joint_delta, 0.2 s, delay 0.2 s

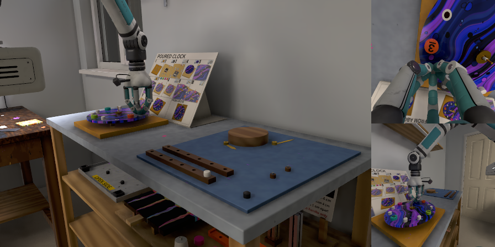R joints -30 53 85 0 42 -19, 583 309 67, -1 0 -100, 66 75 0, 9, tips 0 -12 147, 12 -4 146, 7 10 147, -8 10 146, -12 -4 147. Torso joints 803. Base. Camera 19 -708 295, 59 77 -24, 79 -61 -4

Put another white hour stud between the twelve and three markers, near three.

R500499502500499500505t500497500i502500500m502502501r498502500l498500500 B500500500
